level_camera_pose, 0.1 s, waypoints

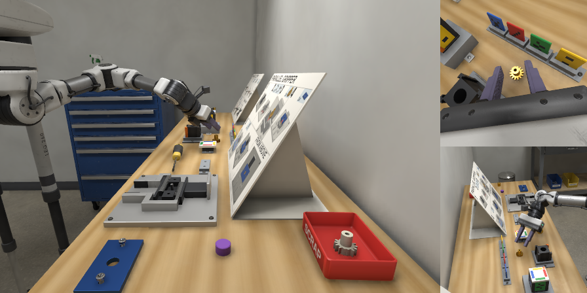R -30 198 967, 54 64 55, 72 -1 -70, 38. Base. Camera 1065, 0 28 96, 100 1 0
R493549492554564555572499430038 B500500500

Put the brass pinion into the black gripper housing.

R494558494554564555572499430038
